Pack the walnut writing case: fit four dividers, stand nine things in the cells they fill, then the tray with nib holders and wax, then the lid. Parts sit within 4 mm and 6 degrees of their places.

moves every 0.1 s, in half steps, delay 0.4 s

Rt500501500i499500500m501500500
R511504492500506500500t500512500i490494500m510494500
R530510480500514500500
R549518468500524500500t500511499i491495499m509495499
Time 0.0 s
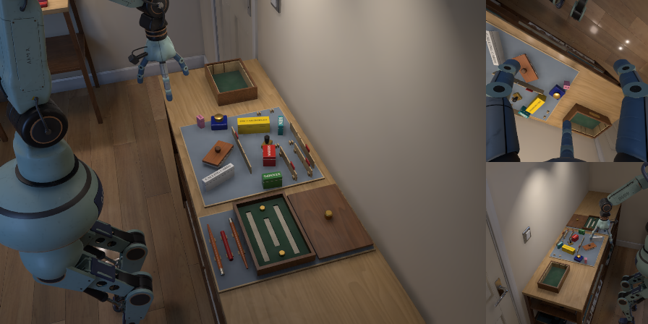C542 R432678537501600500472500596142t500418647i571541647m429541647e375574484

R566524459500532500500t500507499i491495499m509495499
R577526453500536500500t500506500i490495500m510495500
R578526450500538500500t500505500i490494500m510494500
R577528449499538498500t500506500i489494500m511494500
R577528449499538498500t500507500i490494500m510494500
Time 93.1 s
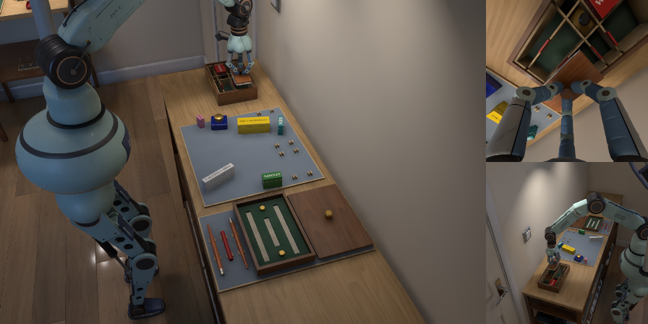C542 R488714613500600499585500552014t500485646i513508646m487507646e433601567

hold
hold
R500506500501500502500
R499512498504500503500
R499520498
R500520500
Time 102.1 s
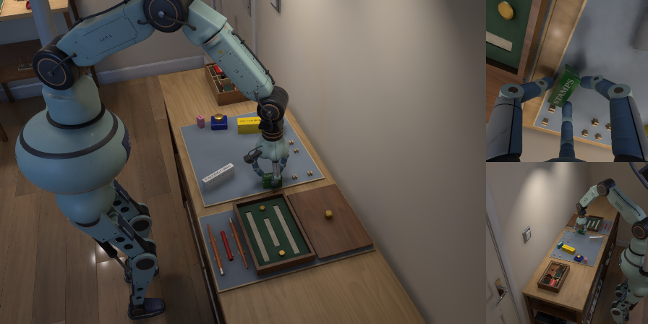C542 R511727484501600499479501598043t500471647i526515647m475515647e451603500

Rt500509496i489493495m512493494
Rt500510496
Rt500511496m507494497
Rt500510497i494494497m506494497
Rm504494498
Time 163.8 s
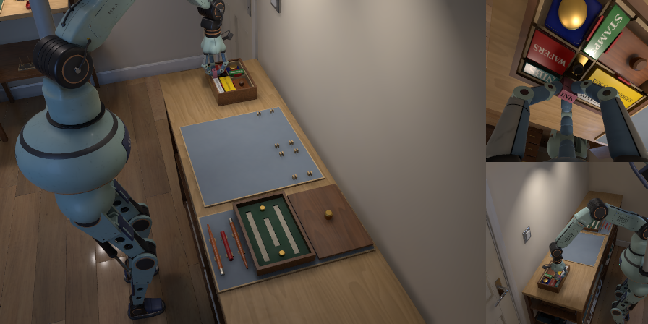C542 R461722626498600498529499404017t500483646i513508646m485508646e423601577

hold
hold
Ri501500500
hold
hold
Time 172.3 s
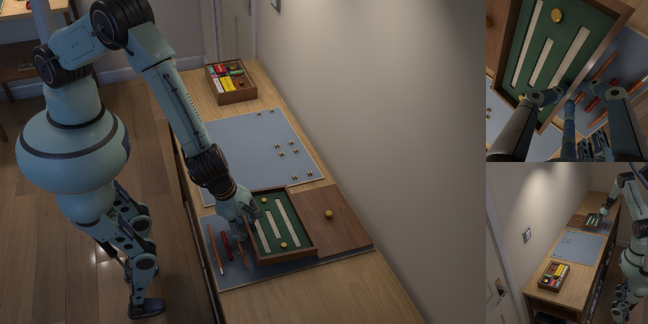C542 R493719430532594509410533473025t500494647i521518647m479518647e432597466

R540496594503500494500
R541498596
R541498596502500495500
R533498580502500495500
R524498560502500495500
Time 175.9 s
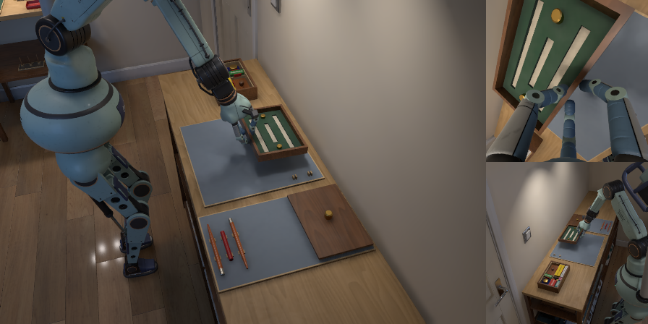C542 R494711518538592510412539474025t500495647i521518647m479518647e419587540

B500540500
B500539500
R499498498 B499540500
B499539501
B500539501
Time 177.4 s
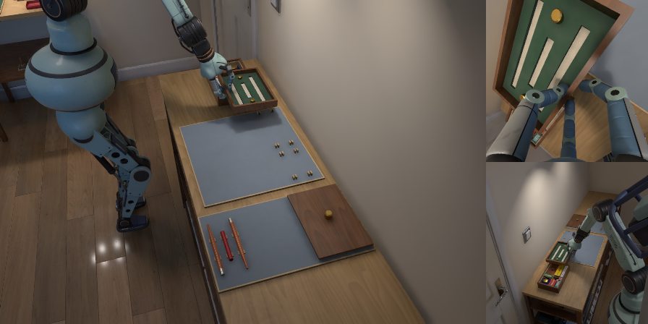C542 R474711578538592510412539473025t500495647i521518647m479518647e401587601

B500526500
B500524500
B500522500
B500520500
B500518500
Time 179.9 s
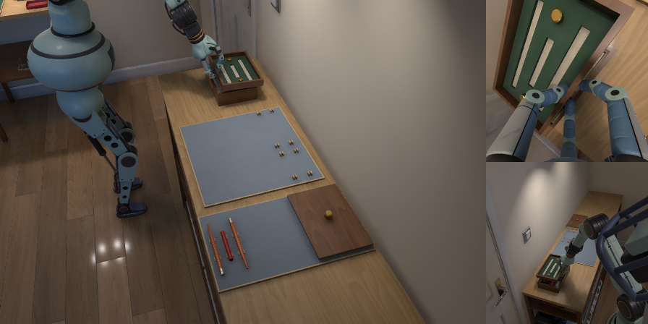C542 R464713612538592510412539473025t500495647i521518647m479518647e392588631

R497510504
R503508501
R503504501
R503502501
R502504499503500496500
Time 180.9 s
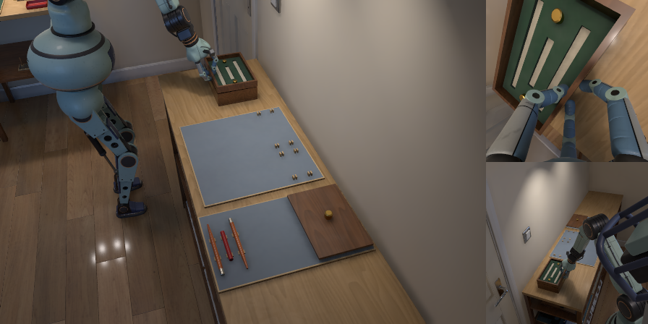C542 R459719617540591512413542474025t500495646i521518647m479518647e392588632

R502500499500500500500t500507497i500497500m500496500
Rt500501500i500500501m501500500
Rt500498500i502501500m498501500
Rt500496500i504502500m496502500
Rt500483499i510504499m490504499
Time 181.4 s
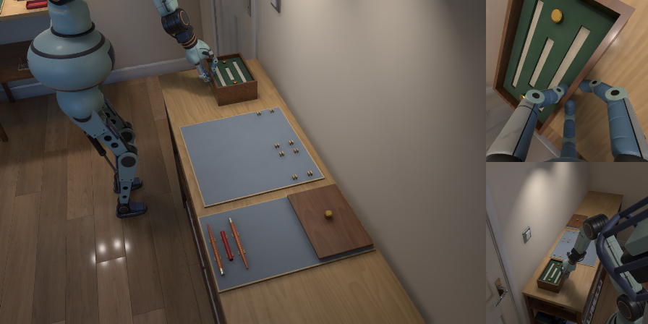C542 R458720617542590512414543474025t500495646i521518647m479518647e393589631

Rt500473499i520507499m480507499
Rt500472499i519506499m481506499
Rt500478500i511502500m489502500
Ri501498500m499498500
Rt500495500i496496500m504496500
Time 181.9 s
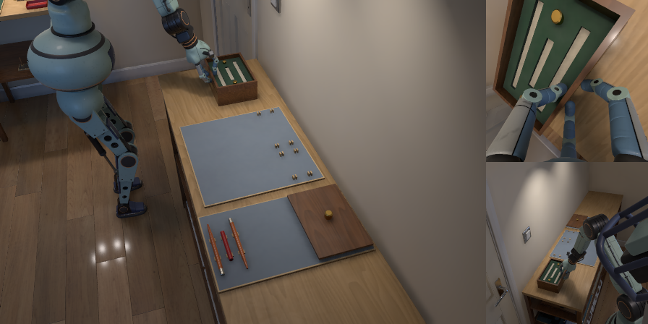C542 R459720616542590512414543474040t500484647i527521647m473521647e393589631

R500496500m504497500
R498486501
R498472501
R498460501
R500464500
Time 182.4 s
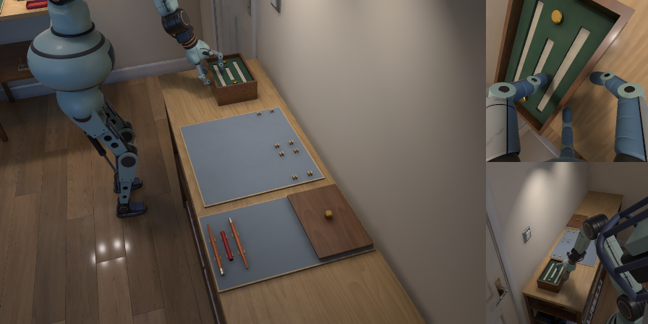C542 R459720616542590512414543474073t500458647i539523647m461523647e393589631

R500482500
hold
hold
R498496474500500504500t500511500i489494500m510494500
R494492445498500510500
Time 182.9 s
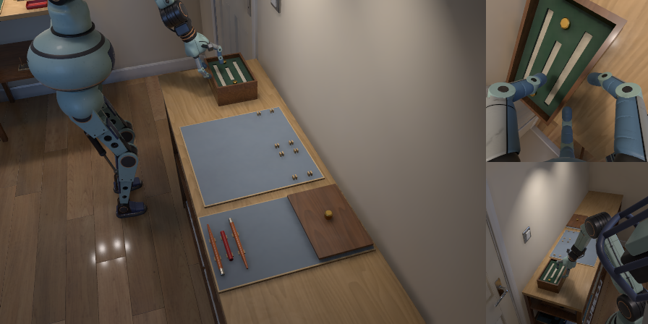C542 R458712617542590512414544474070t500458646i537521647m463521647e389584633

R492494419496500513500t500512500i489494500m511494500
R490498404493500517500t500512500i489494500m511494500
R489500393494500519500t500503500i496497499m504498499
R487500392494500519500t500511496i485491493m514492494
R488500394492500520500t500503499i496497498m504498498
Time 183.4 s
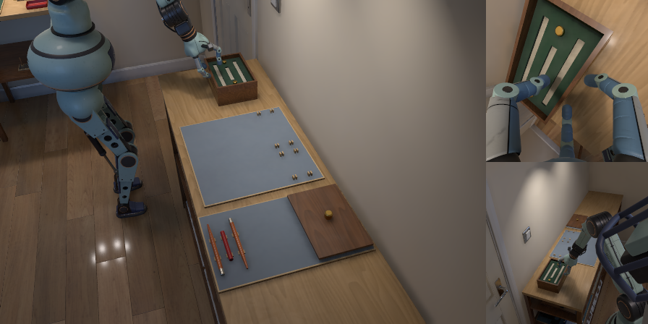C542 R458711611539591512412540474054t500465646i530518647m469518647e388584630

R490500395492500520500t500512496i486492494m514492494
R490500395493500517500t500499502i504502503m498501503
R488500396493500517500t500504499i495497499m505497499
R488500396492500520500t500495503i506504504m494503504
R490500399492500520500t500497502i505503503
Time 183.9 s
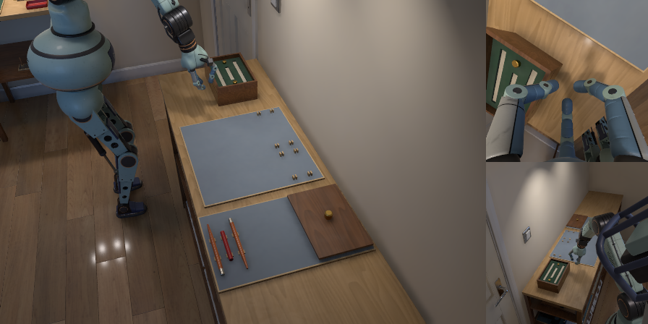C542 R454711583523597507407524472023t500479644i516509643m483510643e389592618

R492500416494500514500
R494500436496502509500i503502501
R496500466497500506500
hold
R503500501
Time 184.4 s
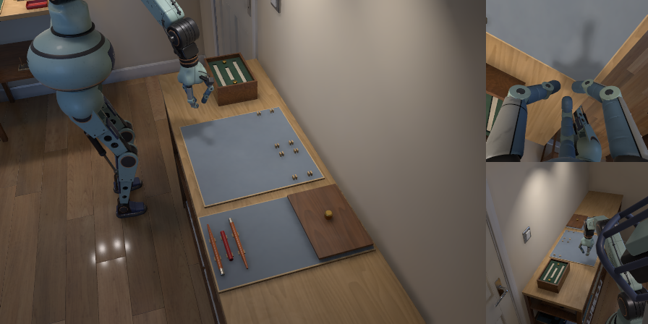C542 R450711551504600501404504471025t500479646i517510646m483510646e391611603

hold
hold
B500499500
B500496500
B500493500
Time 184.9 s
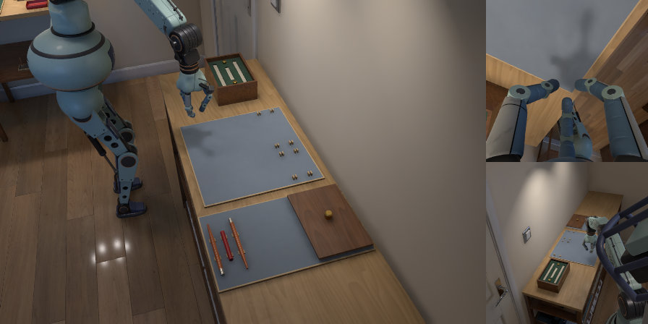C542 R450711545500600499404500471028t500478647i519511647m482511646e391615601

B500490500
B500488500
B500485500
B500482500
B500480500
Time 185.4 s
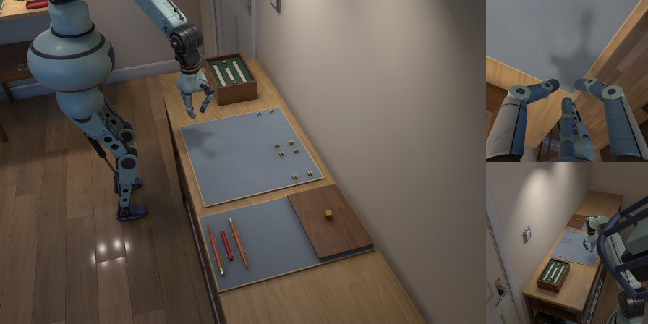C542 R451711543500600499404500471028t500478647i519511647m482511646e392615599

B500478500
B500476500
B501473500
B501471500
B500470500
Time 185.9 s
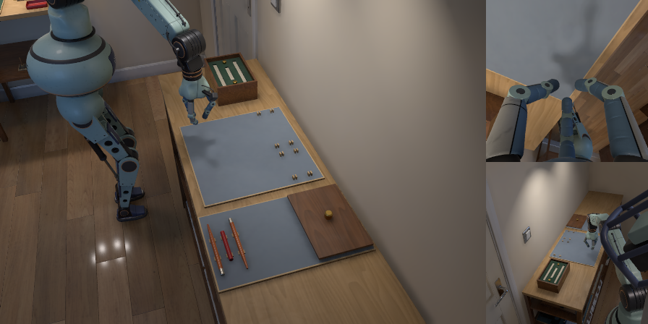C542 R454711533500600499404500471028t500478647i519511647m482511646e395615589

B500468500
B500466500
B500465500
B500463500
B500462500
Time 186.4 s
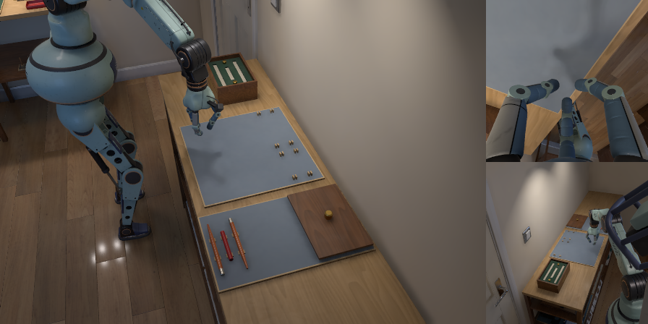C542 R458711520500600499404500471028t500478647i519511647m482511646e399615577

B500462500
B501461500
B501461500
B500460500
B500461500
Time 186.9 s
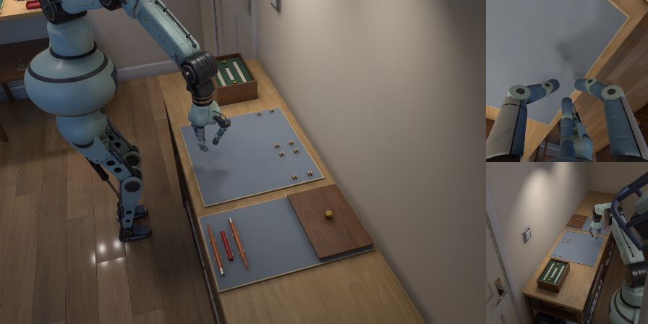C542 R464711498500600499404500471028t500478647i519511647m482511646e406615554

B500461500
B500461500
B500462500
B501463500
B501463500
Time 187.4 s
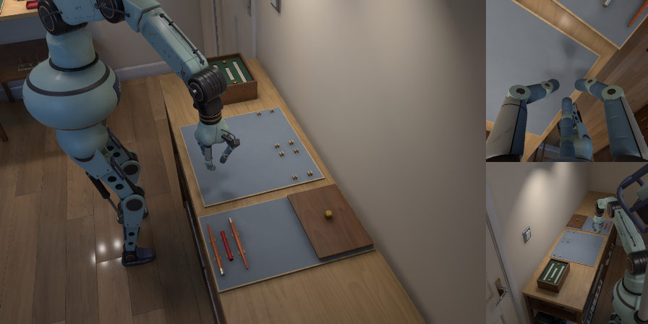C542 R470711480500600499404500471028t500478647i519511647m482511646e411615538

B500465500
B500466500
B500467500
B500469500
R500500500 B500471500
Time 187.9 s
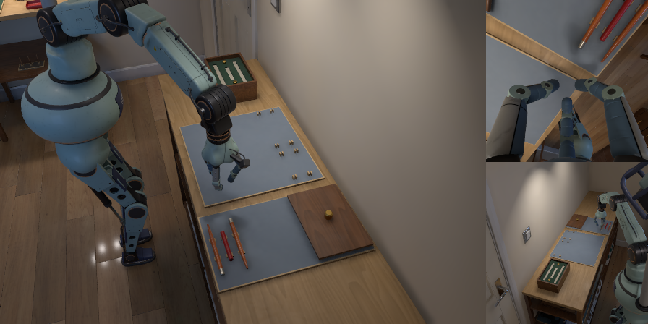C542 R477711460500600499404500471028t500478647i519511647m482511646e418615518

B500473500
B500475500
B500476500
B500479500
B500482500
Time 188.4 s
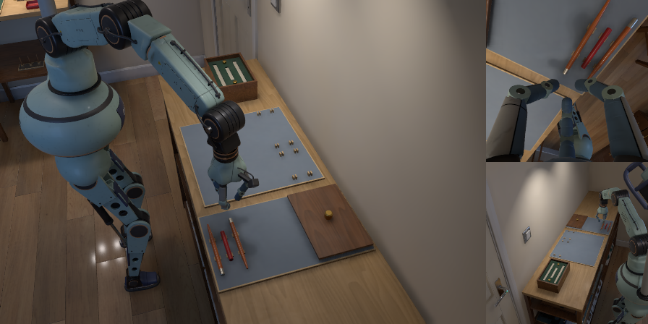C542 R482711443500600499404500471028t500478647i519511647m482511646e423615501

B500485500
B501487500
B501489500
B500492500
B500496500
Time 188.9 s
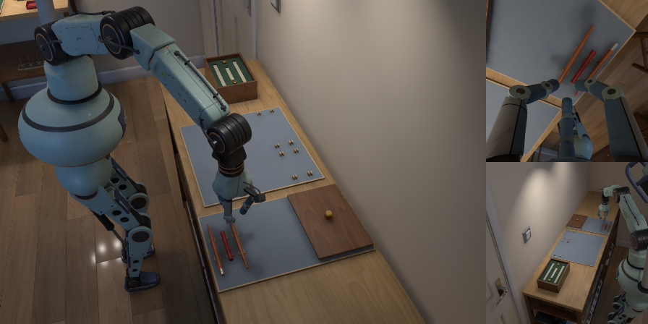C542 R485711432500600499404500471028t500478647i519511647m482511646e427615488

hold
hold
hold
hold
hold
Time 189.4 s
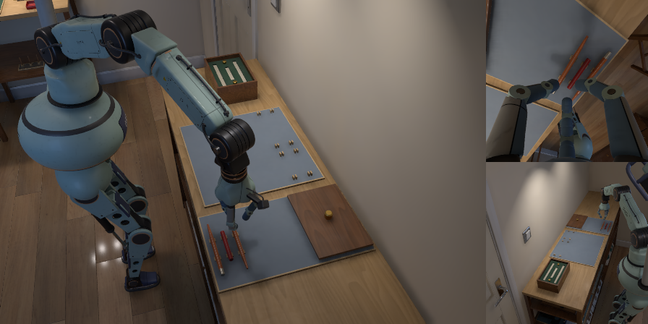C542 R487711428500600499404500471028t500478647i519511647m482511646e428615484

hold
R499518494
R498536488
R499550489
R501554497
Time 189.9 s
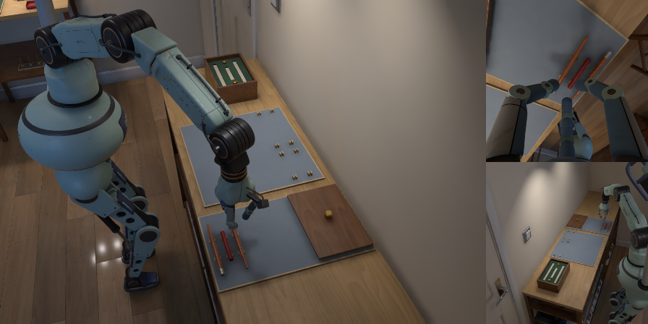C542 R487711428500600499404500471028t500478647i519511647m482511646e428615485

R501554502
R500546500
R500528500
hold
hold
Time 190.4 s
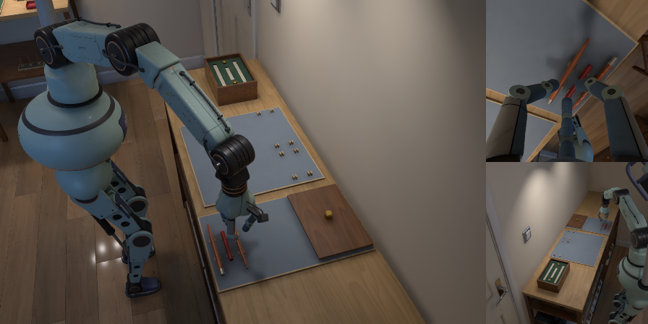C542 R486724427500600499404500471028t500478647i519511647m481511646e430624482

hold
R498512501
R495524503
R495532503
R498528501
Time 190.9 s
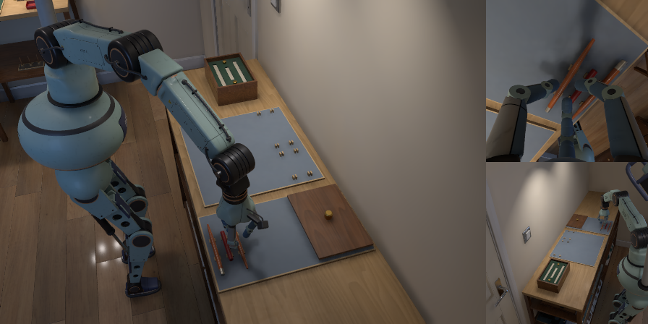C542 R486727427500600499404500471028t500478647i519511647m481511646e430626482

R500516500
hold
R500502500
hold
hold
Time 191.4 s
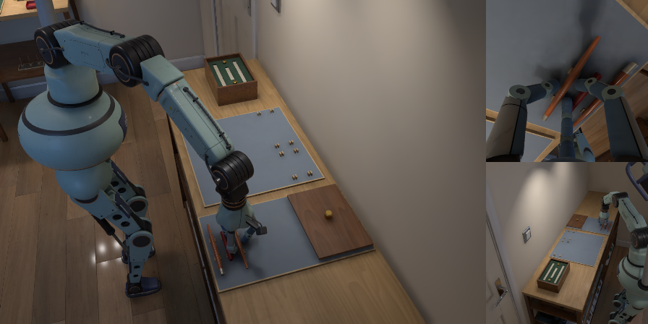C542 R486733427500600499404500471028t500478647i519511647m481511646e431629481

hold
Rt500505500i496497500m504498500
hold
Rt500505500i496497500
Rt500505500i496497500m504498500
Rt500501500i499499500m501499500
Rt500504498i494497497m505497497
R500502500t500508496i490494495m509494495
Rt500510495i488493493m511493493
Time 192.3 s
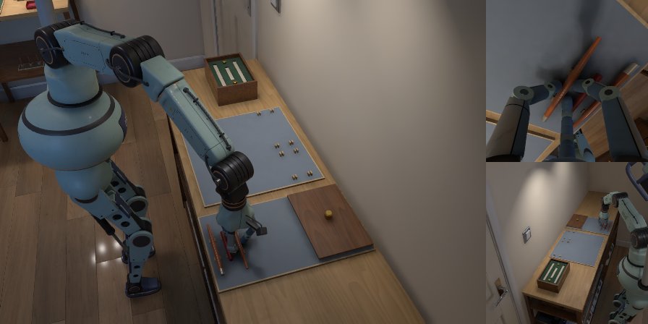C542 R486733427500600499404500471020t500482647i516509647m485509646e431629481

Ri492494495m508494495
Rt500509496i494495496m506495496
hold
hold
R500494500
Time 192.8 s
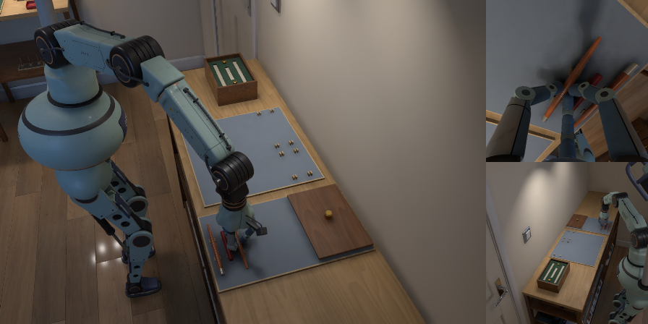C542 R486734427500600499404500471007t500485646i507507643m492507643e431629481

R500486500
R500470500
R500458500
R500448500
R500444500
R500442500
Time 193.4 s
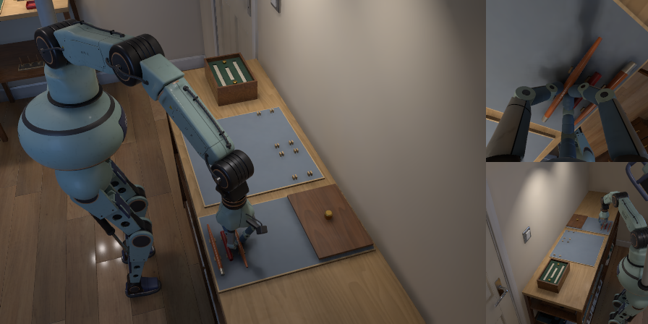C542 R486730427500600499404500471007t500485646i507507643m493507643e430627481

R501442502500498500500
R499450516500492500500
R501462536501484502500
R501478558501476502500
R500492574500468500500
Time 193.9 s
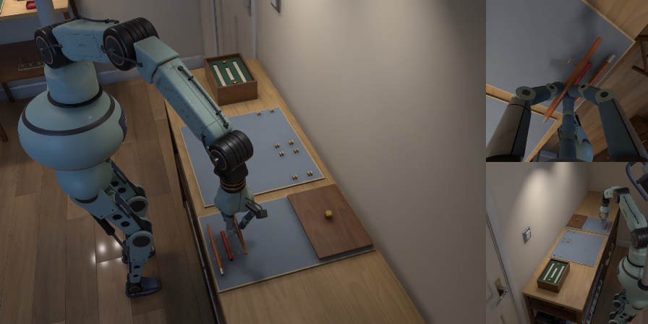C542 R486717427500600499404500471007t500485646i507507643m493507643e429619483

R500498581500462500500
R498498582501462502500
R499500584503462501500
R500500583503462501500
R500500583500462500500
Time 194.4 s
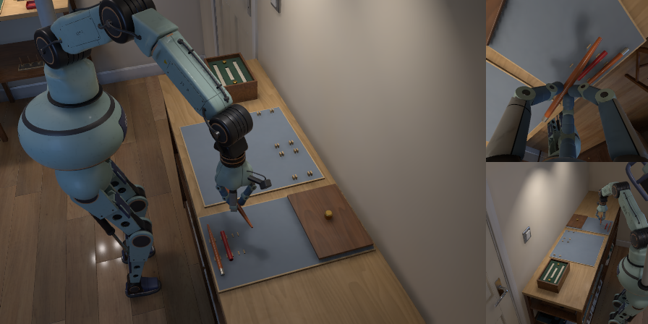C542 R486710443501600498415500448007t500485646i507507643m493507643e428603493

R499500584500462500500
R499500584501462502500
R500500581503462501500
R500500583502462499500
R500500583500464500500
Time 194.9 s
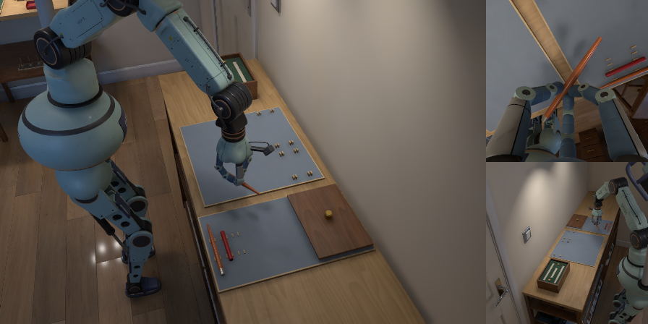C542 R486710464501600498436499423007t500485646i507507643m493507643e428595503

R500500581501464502500
R500500583503462501500
R500500583502462499500
R499500584500462500500
R500498583500462500500
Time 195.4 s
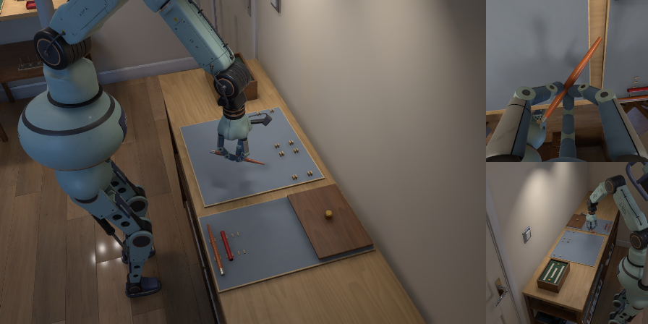C542 R486710487500600499468499405007t500485646i507507643m493507643e428588515

R500500583503462501500
R500500581503462501500
R500500583500462500500
R500500581500462500500
R500500581501462502500
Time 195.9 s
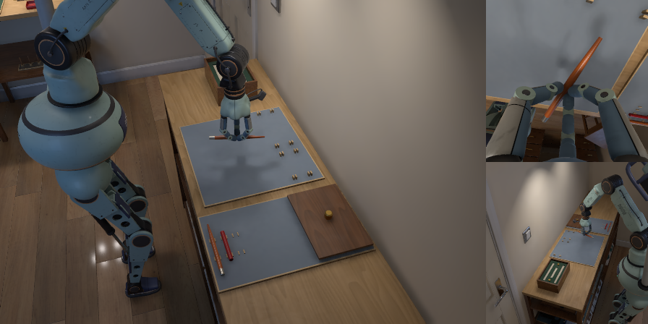C542 R486710512501600499507499400007t500485646i507507643m493507643e428583529

R500500583503462501500
R499500584502462499500
R499500584502462499500
R500500581500464500500
R501500580500464500500
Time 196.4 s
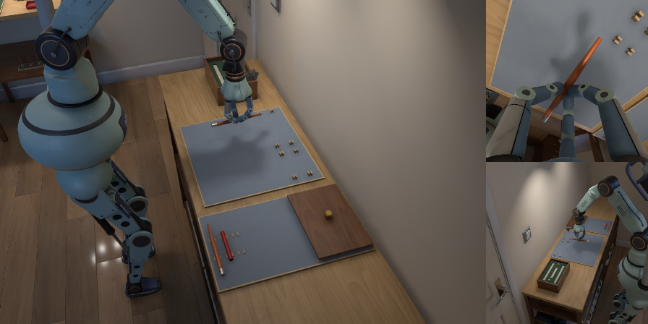C542 R486710533500600499539499408007t500485646i507507643m493507643e428582538

R501500580503462501500
R500500583503462501500
R500500583500462500500
R500500583500462500500
R499502584502462499500
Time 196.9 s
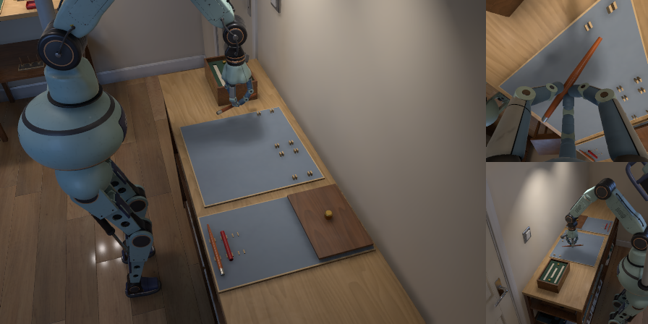C542 R486710559501600500572499431007t500485646i507507643m493507643e428582552

R500500581502464499500
R500500581500464500500
R500500583501462502500
R500500583501462502500
R500500583502462499500
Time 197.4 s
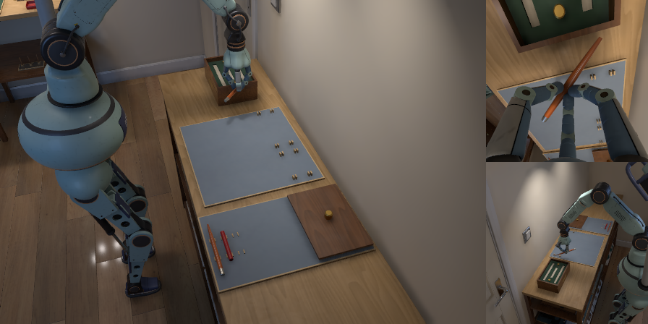C542 R486710581501600500592499460007t500485646i507507643m493507643e427584563

R500500581502462499500
R500500581500462500500
R500502583500462500500
R500504581502464499500
R500506574502466499500
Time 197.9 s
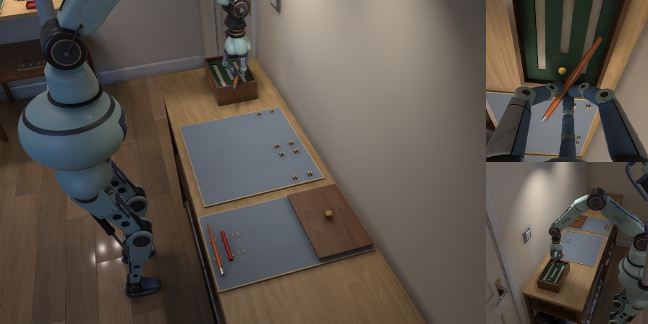C542 R486710602501600500600499492007t500485646i507507643m493507643e427588572

R499518555502474499500
R498530530501486502500
R500522513
R502506504502498499500
hold
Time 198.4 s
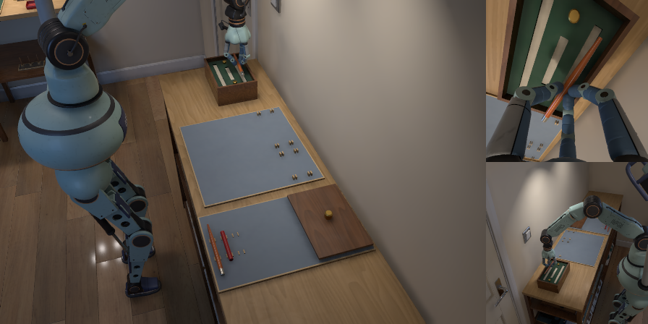C542 R486711623501600500597499526007t500485646i507507643m493507643e427595584

R499500498
hold
R504506500
R506510499498502501500
R506514499
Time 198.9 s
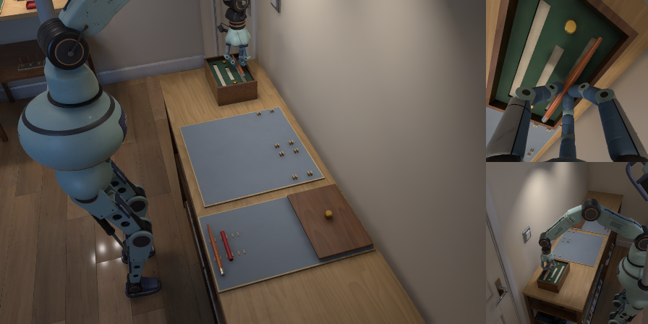C542 R486715626501600500595499530007t500485646i507507643m493507643e428599586

R504516500
R502516499
R500516500
R500512500
R500504500
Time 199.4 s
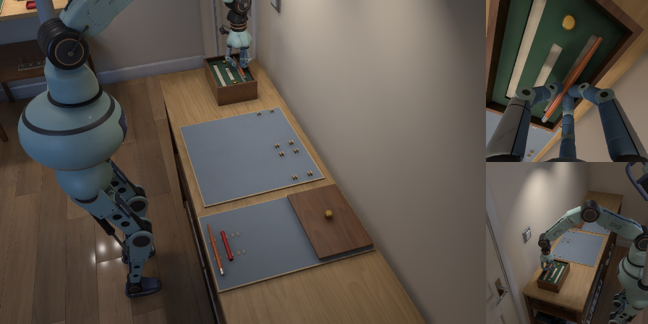C542 R487717626500600500596500529007t500485646i507507643m493507643e429601587

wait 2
Rt500507497i497495498m504495498
Rt500502498i502498500m498498500
Rt500496501i509502503m492502503
Rt500494501i511503503m489503503
Rt500494501i511504503m490504503
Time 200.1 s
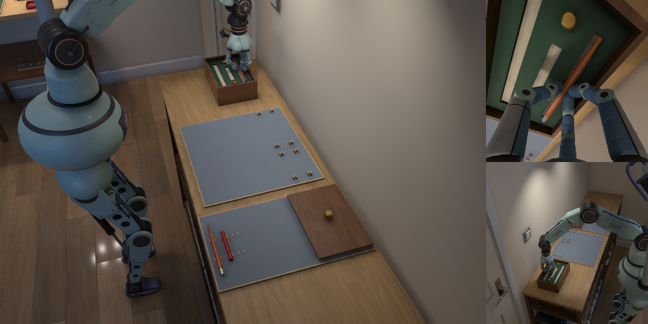C542 R487720626500600500596500529007t500486646i507507643m493507643e430603587

Rt500494501i505502501m495502501
Rt500495501i503502501
hold
R500498500m499501501
R500492500
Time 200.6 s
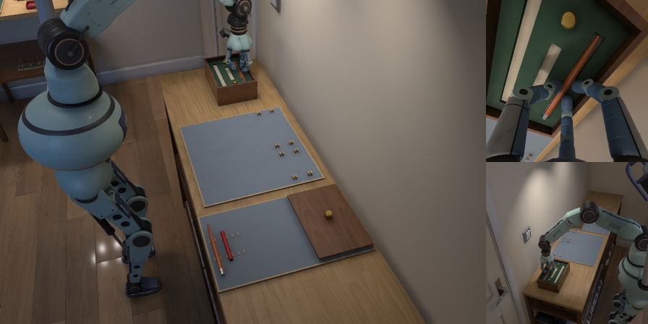C542 R487720626501600500596500529023t500480646i517509646m483510646e430603587

R500482500t500501500
R500470500t500502500i499500500
R500474500
R500486500
Rt500501500
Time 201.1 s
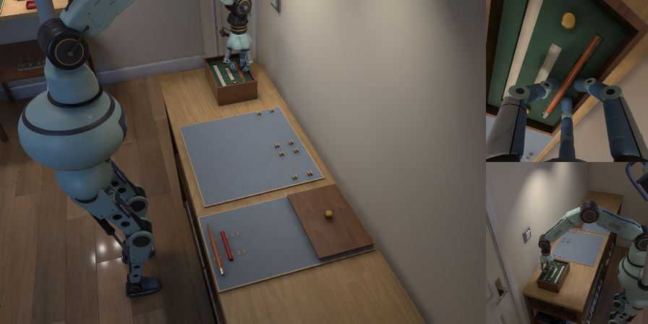C542 R487718626501600500596500529028t500477647i518511647m482511647e430602587

hold
hold
R499490480
R497480454
R494482424
R491492405
